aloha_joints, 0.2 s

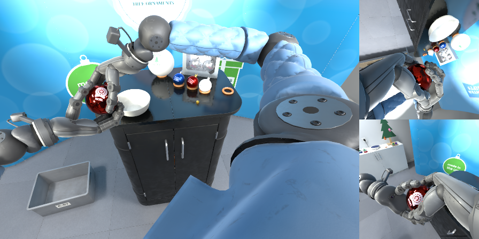R joints 73 76 -63 124 82 -55 70, 465 -244 1180, -3 61 -79, 99 -11 -11, 71, tips 16 3 124, 28 90 125, 6 91 124, -16 85 121. L joints 66 -1 -72 67 134 -42 119, 466 -255 1186, -5 -87 49, 30 45 84, 72, tips 17 -3 123, 28 -91 125, 6 -91 125, -16 -87 121. Torso joints 462. Head -54 44. Camera 81 -69 1470, 42 -58 -70, -81 -59 0
[1.160, -0.011, -1.265, 1.177, 2.331, -0.729, 2.072, 0.75, 0.017, -0.003, 0.123, 0.028, -0.091, 0.125, 0.006, -0.091, 0.125, -0.016, -0.087, 0.121, 1.281, 1.320, -1.099, 2.157, 1.428, -0.962, 1.221, 0.74, 0.016, 0.003, 0.124, 0.028, 0.090, 0.125, 0.006, 0.091, 0.124, -0.016, 0.085, 0.121, 0.462, -0.938, 0.766]

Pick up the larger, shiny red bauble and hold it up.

[1.160, -0.011, -1.265, 1.178, 2.331, -0.729, 2.072, 0.54, 0.020, -0.046, 0.117, 0.026, -0.068, 0.124, 0.006, -0.079, 0.124, -0.017, -0.087, 0.121, 1.281, 1.320, -1.099, 2.157, 1.428, -0.962, 1.221, 0.58, 0.018, 0.020, 0.124, 0.027, 0.077, 0.125, 0.006, 0.086, 0.125, -0.016, 0.085, 0.121, 0.462, -0.938, 0.766]
